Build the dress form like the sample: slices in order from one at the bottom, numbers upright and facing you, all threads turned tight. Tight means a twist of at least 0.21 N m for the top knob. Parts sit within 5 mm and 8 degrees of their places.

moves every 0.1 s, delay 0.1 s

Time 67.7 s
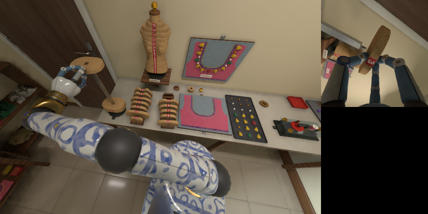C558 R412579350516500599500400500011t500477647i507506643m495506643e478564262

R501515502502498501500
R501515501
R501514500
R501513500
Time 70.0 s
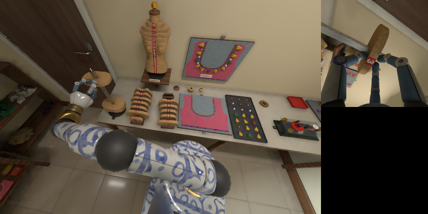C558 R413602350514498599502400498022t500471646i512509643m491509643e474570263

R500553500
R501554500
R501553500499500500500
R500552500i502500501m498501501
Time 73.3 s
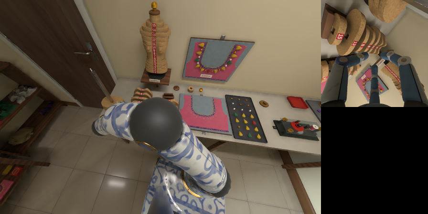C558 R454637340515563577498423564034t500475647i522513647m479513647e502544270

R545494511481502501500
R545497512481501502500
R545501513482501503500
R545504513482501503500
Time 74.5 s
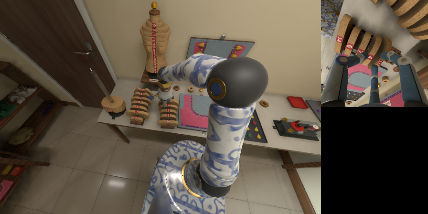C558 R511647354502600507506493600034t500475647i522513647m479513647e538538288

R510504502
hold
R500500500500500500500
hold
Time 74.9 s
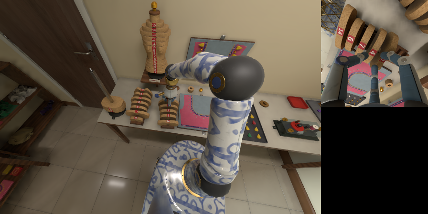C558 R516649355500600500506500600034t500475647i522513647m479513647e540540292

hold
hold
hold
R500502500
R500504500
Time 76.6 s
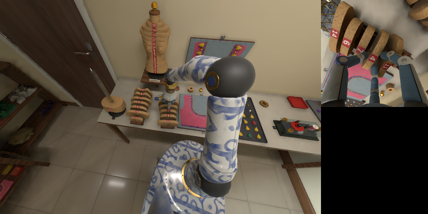C558 R516656355500600500506500600034t500475647i522513647m479512647e540543296

R500505501
R500504500
R500504498
R500504498
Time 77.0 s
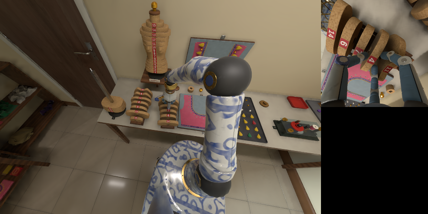C558 R516658355500600500506500600034t500475647i522513647m479512647e539544298

R500503499
hold
hold
hold
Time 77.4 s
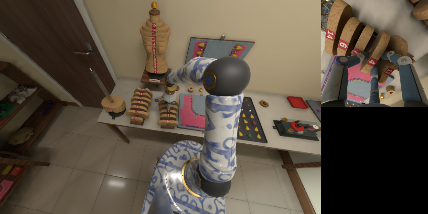C558 R515660355500600500506500600033t500475647i522513647m479513647e539544298

Rt500505500i495497500m504497500
R500501499
R500502499t500505500i495497500m504497500
Rt500499500i495496500m499500500
Ri494496499
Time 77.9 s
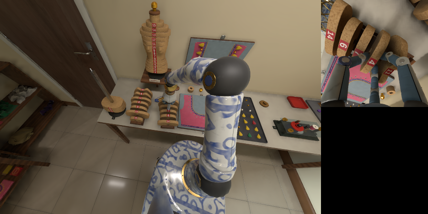C558 R515660355500600500506500600027t500478647i518512647m482511647e539544298

Ri494495499
Ri494495499
Ri495495499
Ri494495499
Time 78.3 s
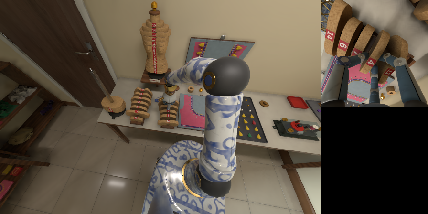C558 R515660354500600500506500600026t500476647i513509648m480511647e539544298

Ri494495499
Ri494495499
Rt500502499i494494498
Rt500506497i493493495m506496497
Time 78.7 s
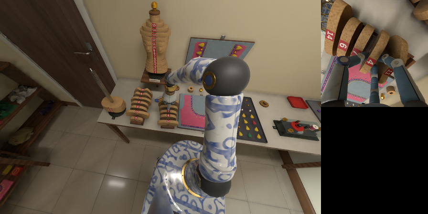C558 R515660355500600500506500600024t500475647i510508648m480511647e539544298

Rt500516493i482487486m518489490
Rt500525488i473481476m528484482
Rt500527486i473480474m525485482
Rt500528486i478481479m521487485
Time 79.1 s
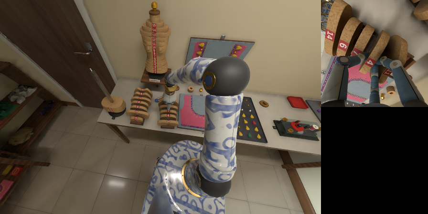C558 R515660354500600500506500600013t500476646i502507644m490507642e539544298

R500499500i479480479m520487485
Rt500527486
R500498500t500526486i479479479
hold
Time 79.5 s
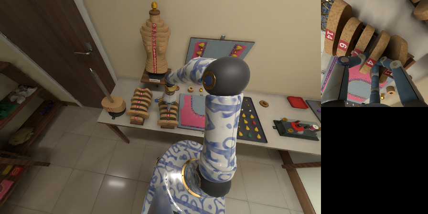C558 R515660354500600500506500600012t500478646i501508644m491508642e539544298

hold
R500498500
R500491501i480478479
R500482501
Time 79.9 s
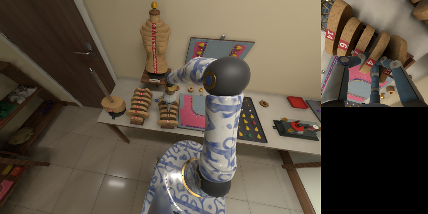C558 R515660354500600500506500600012t500478646i501507644m491508642e539544298

R500472501
R499463502501501500500
R496455501502501500500
R492450501502500499500i481477480
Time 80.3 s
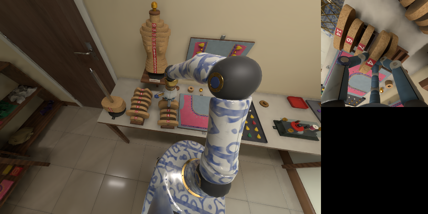C558 R515648355500600501507499600012t500478646i501507644m491508642e540540292

R487448500504500499500
R482450498506500499500
R475453496508501498500
R469456495509501497500
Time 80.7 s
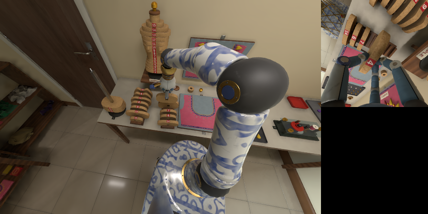C558 R510626355501600507507493599012t500478646i501507644m491508642e540534281

R463461494511501497500
R460465494514501497500t499527485i482476480
R457469494516501497500
R454472495516501497500
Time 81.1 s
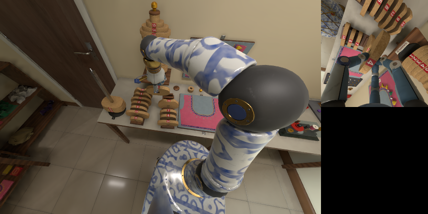C558 R492606353507596528508472596012t500478646i501507644m491508642e535531271

R453473498517501497500
R454474500518501498500t499527485i483476481
R456475502519500498500
R457477503519500498500
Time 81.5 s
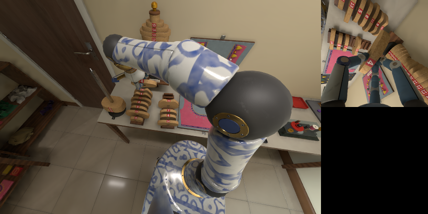C558 R475596353511587548508451587012t500478646i501507644m491508642e529532271

R458479504519500498500
R460480504519500499500
R461482503519500499500t499527485i484475481
R462484502519499499500
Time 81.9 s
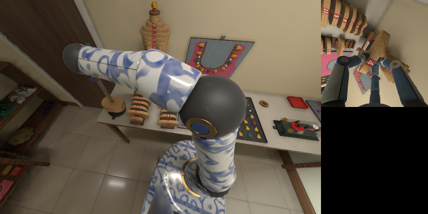C558 R456585355514570570507428570012t500478646i502507644m491508642e519536272

R462485501520499498500
R463486499520500498500
R463489497519500498500
R464493495519499499500
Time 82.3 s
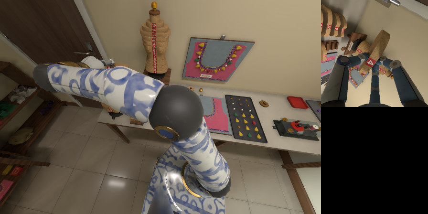C558 R440578356515547587505412546011t500477646i502507645m491507642e506542273

R464497493519499499500t499527484i485475482
R464501491519499498500
R466505491518499497500
R470508491517500498500
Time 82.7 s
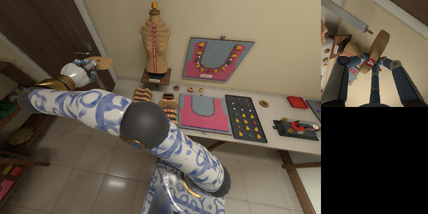C558 R424575354516521597503402520011t500477646i502507645m492507642e491552271

R477509492513500499500
R485508494509499499500
R494504497
Rt499528485i486475483
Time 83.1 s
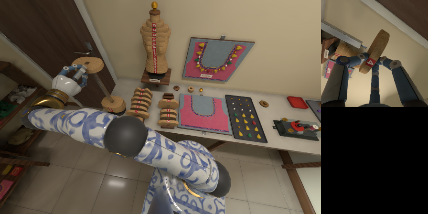C558 R413578350516501599501400501011t500477646i502507645m492507642e481563268

hold
hold
Rt500526487i476481477
hold
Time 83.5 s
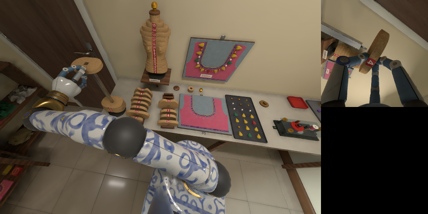C558 R413578350515500599500400500011t500477646i502507645m492507642e480563268

hold
R500506502
R500512503499500500500
R500515503
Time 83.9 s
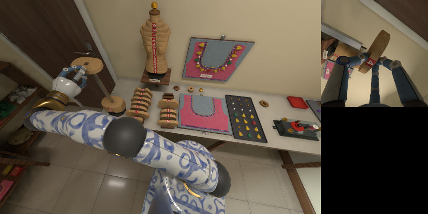C558 R412579350515500599500400500011t500477646i501507645m491507642e480564269

R501515501499500500500
R501514501
R501513500
R501512500
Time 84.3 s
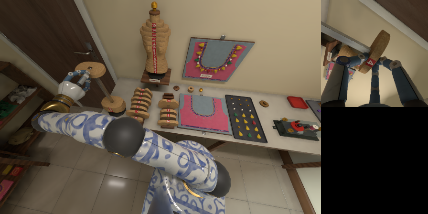C558 R412586351515501599500400501011t500477646i501507645m491507642e479565269

R500510500
R500506500
hold
hold
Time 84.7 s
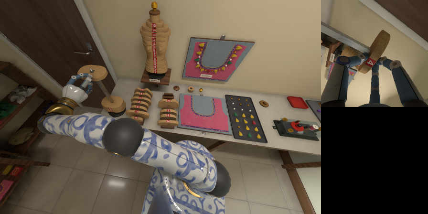C558 R412590351515501599500400501011t500477646i501507645m491507642e479567269

hold
Ri478480477
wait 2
Rt500514494i488489490m510493493
R500501500t500501500i499500500m501500500
Rt500499500i501500500m499500500
Rt500499500i501500500m499501500
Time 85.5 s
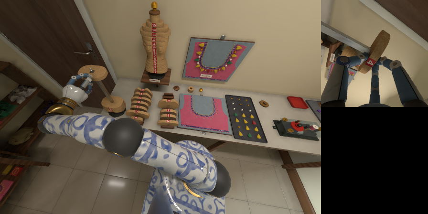C558 R412591351515502599500400502014t500476647i502508645m490508643e478567269

Rt500499499i501500499m499500499
R501501500t500498499i502501499m498501499
R501506500t500497499i503501499m498501500
R500512500i502501500
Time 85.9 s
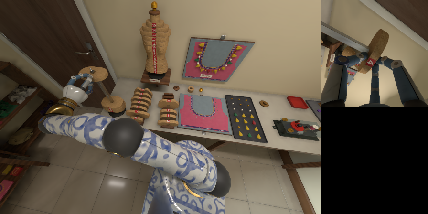C558 R413591351515501599500400501018t500473646i504509645m489509642e478567269

R500521500t500499500
R500531500
R501541500
R500547500
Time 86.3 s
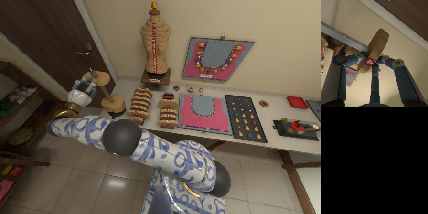C558 R412600351515501599500400501021t500471646i506510645m488510643e476570270

R500549500
R500550500501500500500
R501550500e489531506
R501549500i501500500m499500500
